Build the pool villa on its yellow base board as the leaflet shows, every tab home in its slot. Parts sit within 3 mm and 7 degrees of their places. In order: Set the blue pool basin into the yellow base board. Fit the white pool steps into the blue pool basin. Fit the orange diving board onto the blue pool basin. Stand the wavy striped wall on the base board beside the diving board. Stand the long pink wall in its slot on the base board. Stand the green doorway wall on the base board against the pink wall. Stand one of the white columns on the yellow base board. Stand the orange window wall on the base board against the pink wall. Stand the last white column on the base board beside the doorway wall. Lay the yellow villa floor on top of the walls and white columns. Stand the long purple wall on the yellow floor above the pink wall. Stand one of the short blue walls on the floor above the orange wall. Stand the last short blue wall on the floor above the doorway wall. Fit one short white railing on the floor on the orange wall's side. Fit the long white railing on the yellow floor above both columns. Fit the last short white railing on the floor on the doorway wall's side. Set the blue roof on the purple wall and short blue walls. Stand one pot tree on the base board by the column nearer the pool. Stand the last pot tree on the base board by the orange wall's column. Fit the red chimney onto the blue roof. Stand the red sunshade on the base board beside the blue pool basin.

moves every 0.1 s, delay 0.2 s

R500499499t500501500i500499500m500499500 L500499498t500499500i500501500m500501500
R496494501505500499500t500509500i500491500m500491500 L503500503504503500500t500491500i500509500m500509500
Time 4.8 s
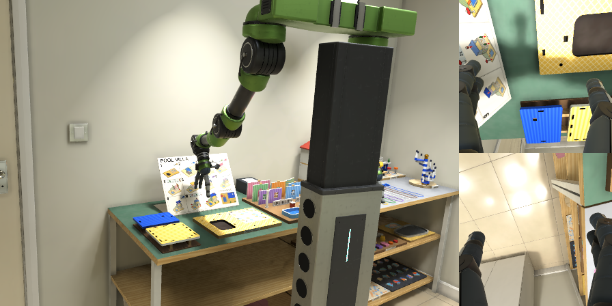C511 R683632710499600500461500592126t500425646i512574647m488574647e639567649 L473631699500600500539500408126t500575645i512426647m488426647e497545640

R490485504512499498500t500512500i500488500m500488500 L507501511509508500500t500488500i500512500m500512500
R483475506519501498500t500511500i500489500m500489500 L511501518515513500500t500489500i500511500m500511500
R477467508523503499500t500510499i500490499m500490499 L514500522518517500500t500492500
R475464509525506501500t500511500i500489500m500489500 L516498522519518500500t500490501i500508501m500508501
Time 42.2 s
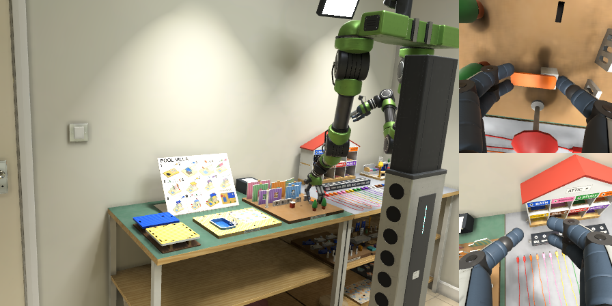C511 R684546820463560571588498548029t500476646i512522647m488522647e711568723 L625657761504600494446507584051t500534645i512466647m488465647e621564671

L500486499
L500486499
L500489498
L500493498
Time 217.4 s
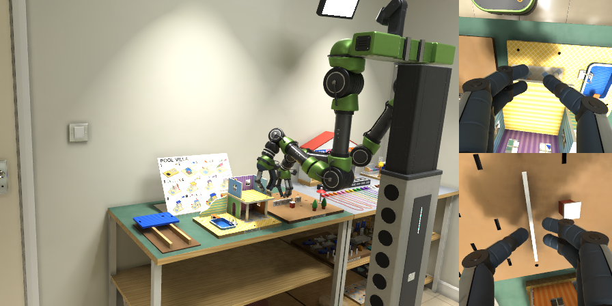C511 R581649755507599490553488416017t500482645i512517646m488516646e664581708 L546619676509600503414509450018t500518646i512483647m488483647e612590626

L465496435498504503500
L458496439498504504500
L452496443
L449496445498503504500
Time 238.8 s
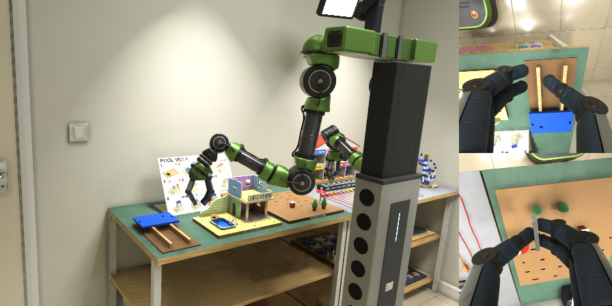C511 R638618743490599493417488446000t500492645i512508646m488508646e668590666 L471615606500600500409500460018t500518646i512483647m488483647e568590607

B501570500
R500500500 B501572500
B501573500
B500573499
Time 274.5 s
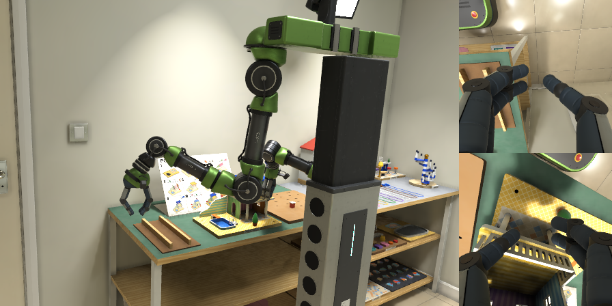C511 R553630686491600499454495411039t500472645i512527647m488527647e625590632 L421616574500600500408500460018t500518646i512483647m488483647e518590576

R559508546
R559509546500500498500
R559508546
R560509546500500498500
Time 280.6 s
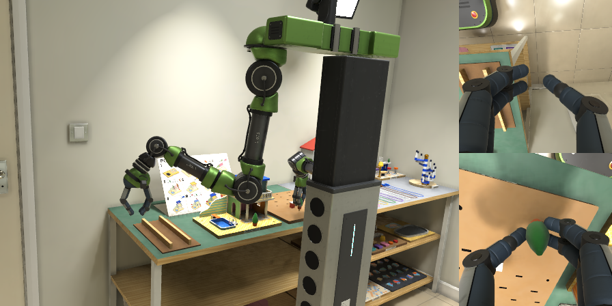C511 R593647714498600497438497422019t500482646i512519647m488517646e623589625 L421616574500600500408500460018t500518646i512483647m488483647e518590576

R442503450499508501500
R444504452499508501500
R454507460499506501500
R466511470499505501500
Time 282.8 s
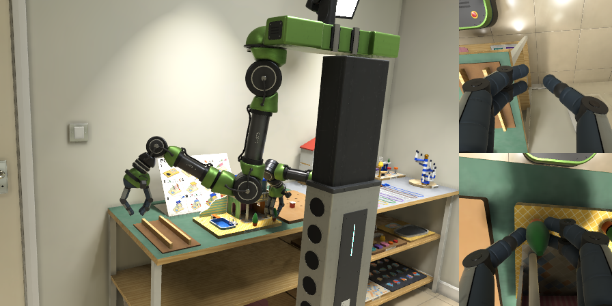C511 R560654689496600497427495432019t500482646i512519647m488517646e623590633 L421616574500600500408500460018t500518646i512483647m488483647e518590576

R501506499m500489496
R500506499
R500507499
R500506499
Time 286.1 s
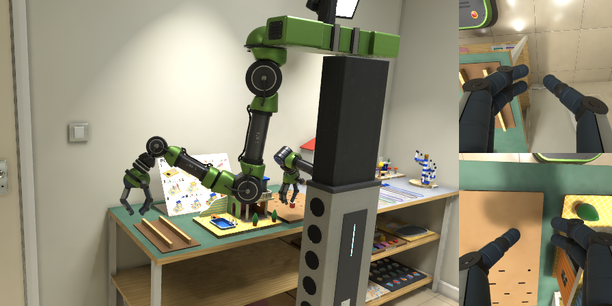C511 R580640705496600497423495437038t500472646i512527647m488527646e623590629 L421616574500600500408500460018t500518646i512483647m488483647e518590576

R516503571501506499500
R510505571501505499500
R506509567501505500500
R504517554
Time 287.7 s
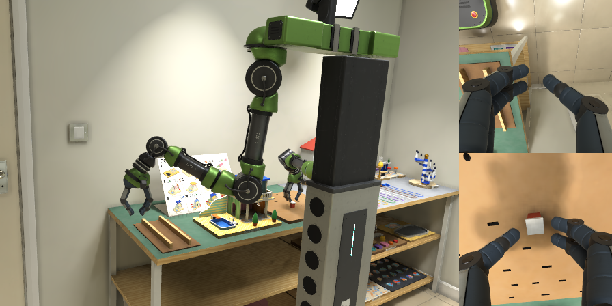C511 R592651745497600498416496446038t500472646i512527647m488527646e609588656 L421616574500600500408500460018t500518646i512483647m488483647e518590576

R500510499t500512500i500488500m500489500
R500505499t500508500i500489500m500489500
Rt500506500i500494500m500495500
R501502499t500503499i500499499m500500499
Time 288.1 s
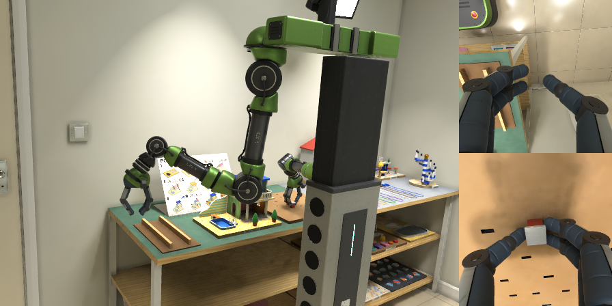C511 R592656745497600498416496446018t500482646i512517647m488518646e609588656 L421616574500600500408500460018t500518646i512483647m488483647e518590576

R501502499t500507497i500497498m500498499
Rt500510496i500494497m500495498
R501500499t500510496i500492497m500493498
R501497499
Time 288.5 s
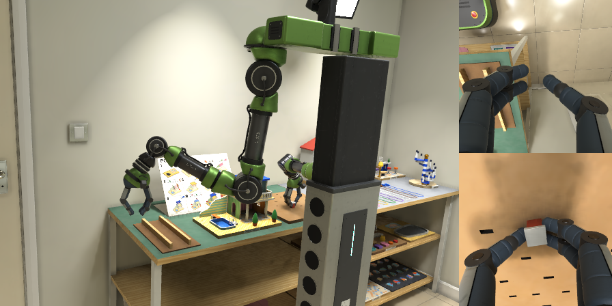C511 R592657745497600498416496446016t500484646i512516647m488517646e609588656 L421616574500600500408500460018t500518646i512483647m488483647e518590576

R501494499
R501491499
R500489500
R500487499
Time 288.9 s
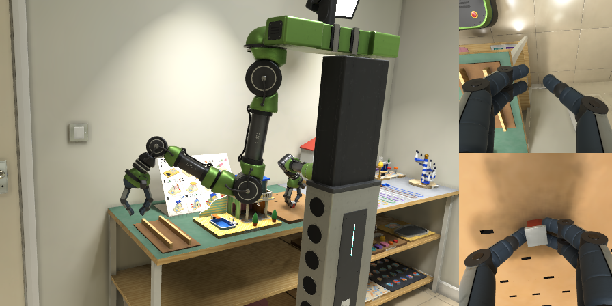C511 R592657745497600498416496446015t500484645i512516646m488516646e609588656 L421616574500600500408500460018t500518646i512483647m488483647e518590576

R500487499
R501490499i500490497m500497499
hold
hold
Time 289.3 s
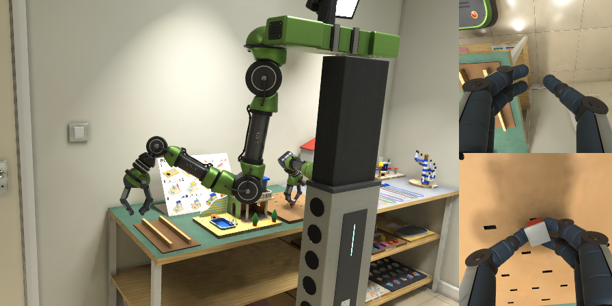C511 R592653745497600498416496446011t500486645i512517646m488512645e609588656 L421615574500600500408500460018t500518646i512483647m488483647e518590576

hold
hold
R491488495499493499500
R480476491499486499500
R469465487498479499500
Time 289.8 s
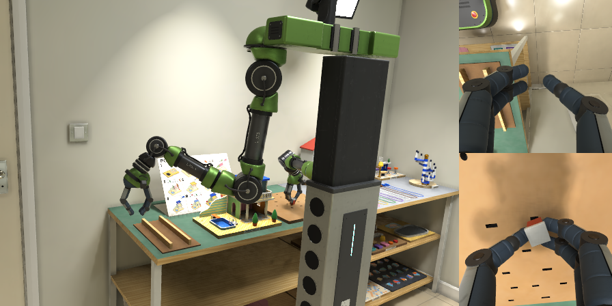C511 R592652745497600498416496446011t500486645i512516647m488512645e609588656 L421616574500600500408500460018t500518646i512483647m488483647e518590576

R464459484498476498500
R462456483498475498500m500499499
R461454482498474498500
R461454482498474498500
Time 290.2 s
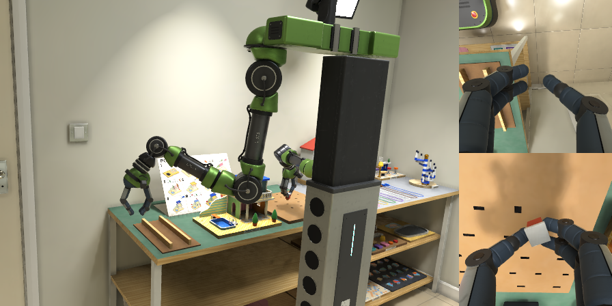C511 R583642742499600496428496430011t500486645i512516647m488512645e609588654 L421616574500600500408500460018t500518646i512483647m488483647e518590576

R461454482499474498500
R461455483499474498500
R461455483499474498500
R461455482499473498500
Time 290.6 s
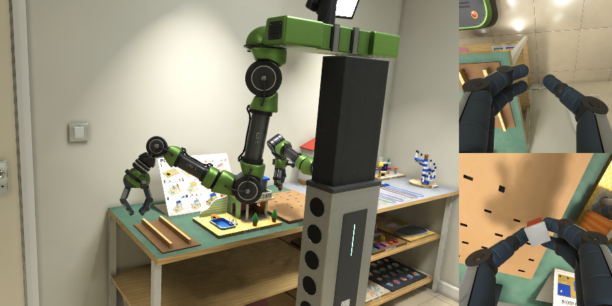C511 R571628737503600495450497414011t500486645i512516647m488512645e607588653 L421616574500600500408500460018t500518646i512483647m488483647e518590576

R461454482499473498500
R461454482499473498500i500489496m500499500
R461454482499474498500
R461455482499474497500
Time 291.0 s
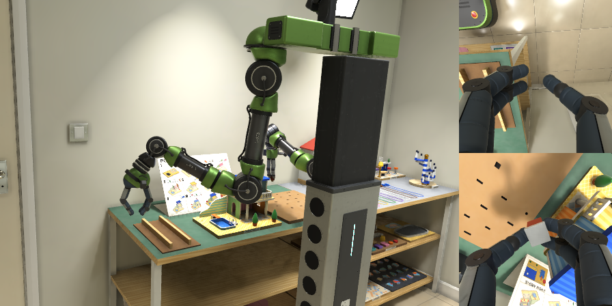C511 R559615732507600495476497403011t500486645i512516647m488512645e603587654 L421616574500600500408500460018t500518646i512483647m488483647e518590576

R461455482500474497500
R460459481500474498500
R460466481501475498500
R464485482500478498500
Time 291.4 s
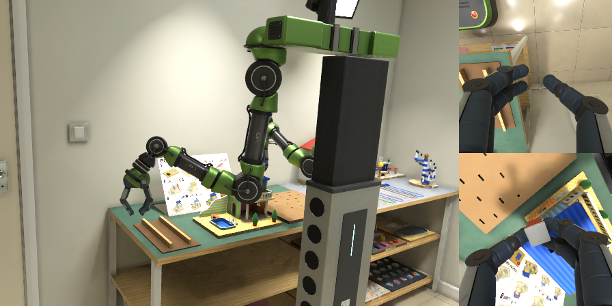C511 R546601727511599497503497400011t500486645i512516647m488512645e596585657 L421616574500600500408500460018t500518646i512483647m488483647e518590576

R470505485500481499500
R480525490500487499500
R489536494
R495531497
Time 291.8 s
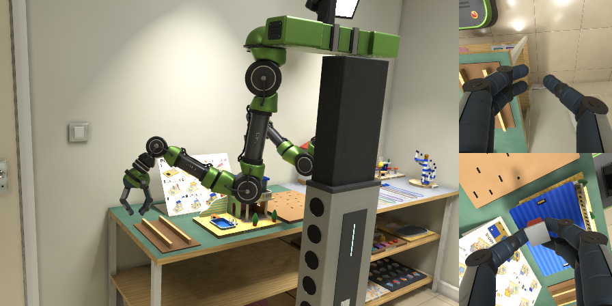C511 R535597723514599501526497404011t500486645i512516647m488512645e590584658 L421616574500600500408500460018t500518646i512483647m488483647e518590576

hold
R501508499
hold
hold
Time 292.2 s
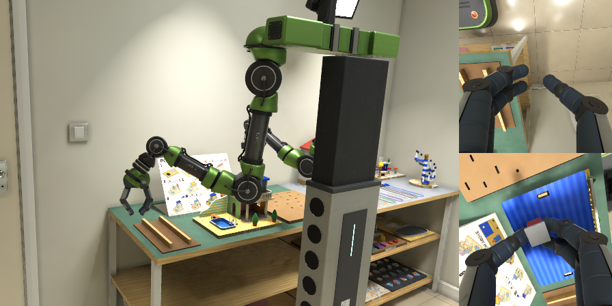C511 R533605722514599501530497405011t500486645i512516647m488512645e592585656 L421616574500600500408500460018t500518646i512483647m488483647e518590576

hold
Ri500488495m500500501
hold
R502499500
hold
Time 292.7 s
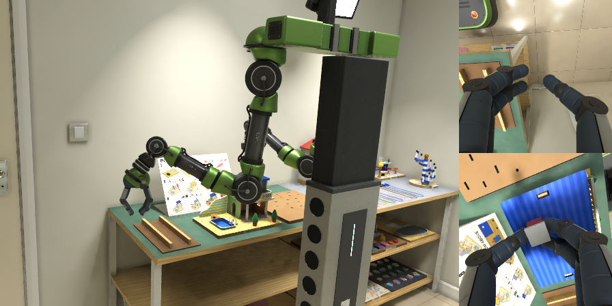C511 R533606722514599501530497405011t500486645i512516646m488513645e592585655 L421616574500600500408500460018t500518646i512483647m488483647e518590576

R502499500
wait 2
R502501499500500501500
R502503499500501501500
hold
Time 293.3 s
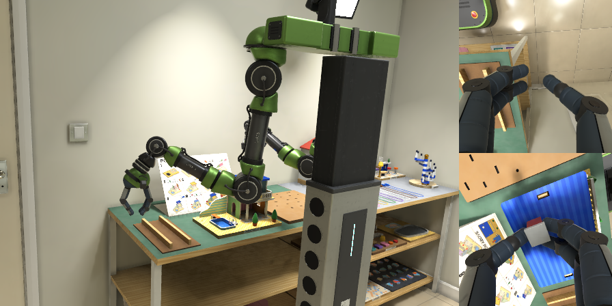C511 R533606722514599501530497405011t500486645i512516646m488513646e593585655 L421616574500600500408500460018t500518646i512483647m488483647e518590576

R502502499
R502503499
R502504499
hold
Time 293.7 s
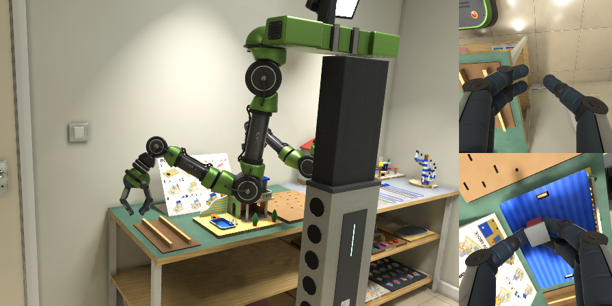C511 R533607722513599501529497404011t500486645i512516646m488513646e593585655 L421616574500600500408500460018t500518646i512483647m488483647e518590576

hold
Rt500507498m500499499
hold
hold
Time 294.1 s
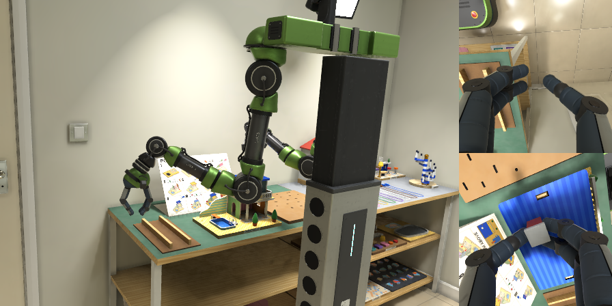C511 R533607722513599501529497404011t500486645i512516646m488513646e593585655 L421616574500600500408500460018t500518646i512483647m488483647e518590576

R502502500
hold
hold
hold
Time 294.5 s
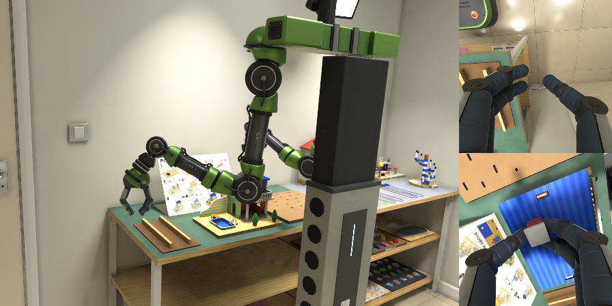C511 R533607722513599501529497404011t500486645i512516646m488512645e593585655 L421616574500600500408500460018t500518646i512483647m488483647e518590576

R502501500
R502499500
R502497500
R502496500
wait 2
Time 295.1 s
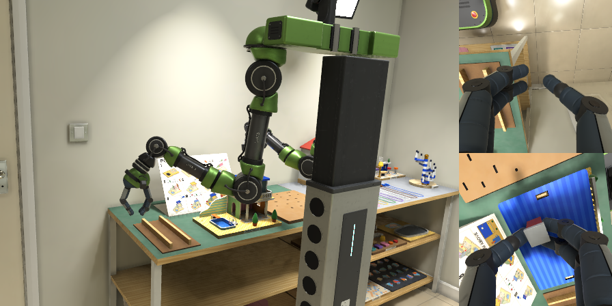C511 R533607722513599501529497404011t500486645i512516646m488512645e593585655 L421616574500600500408500460018t500518646i512483647m488483647e518590576

R501498499
hold
hold
R501499500
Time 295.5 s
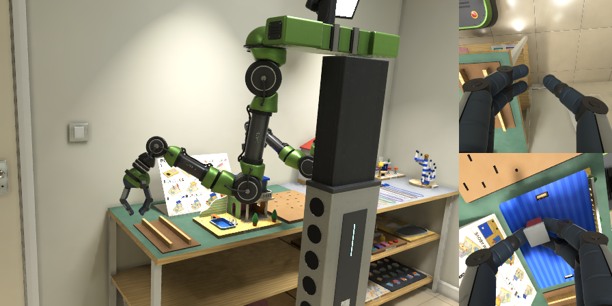C511 R533607722513599501529497404011t500486645i512516646m488512645e593585655 L421616574500600500408500460018t500518646i512483647m488483647e518590576

hold
R501500499501501501500
R501500499502501503500
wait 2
R501502499
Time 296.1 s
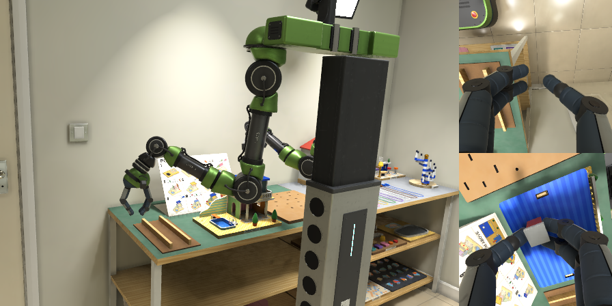C511 R533607722512599502529499404011t500486645i512516646m488512645e593585655 L421616574500600500408500460018t500518646i512483647m488483647e518590576

R501504500
hold
hold
hold
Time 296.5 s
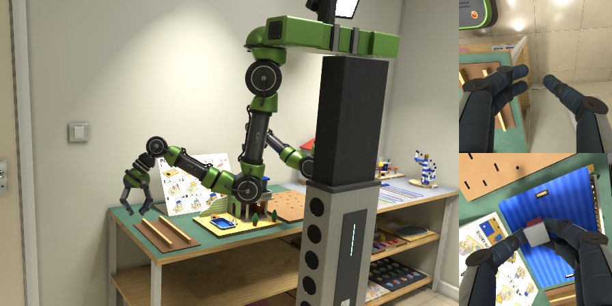C511 R533607722511599503529500404011t500486645i512516646m488512645e594586654 L421616574500600500408500460018t500518646i512483647m488483647e518590576

hold
hold
R502500499
R502501499
hold
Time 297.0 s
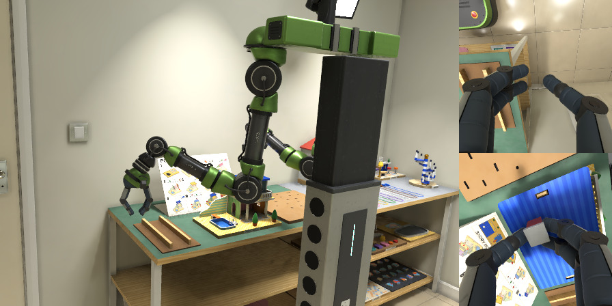C511 R533608722511599503529499404011t500486645i512516646m488512645e595586654 L421616574500600500408500460018t500518646i512483647m488483647e518590576

hold
R501500500
hold
hold
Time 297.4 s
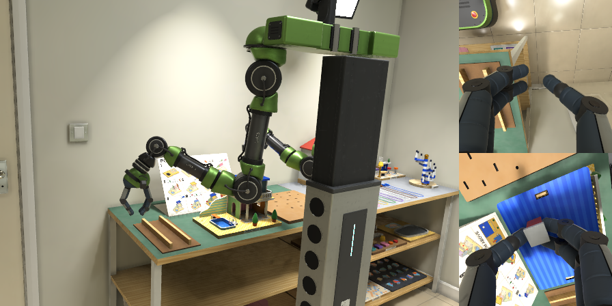C511 R533608721511599503529500404011t500486645i512516646m488512645e595586654 L421616574500600500408500460018t500518646i512483647m488483647e518590576

hold
Rt500510496i500488496m500499500
R502501499t500513494i500485494m500496498
R502503499t500514494m500495498
R502505499i500483493
R502506499m500497499
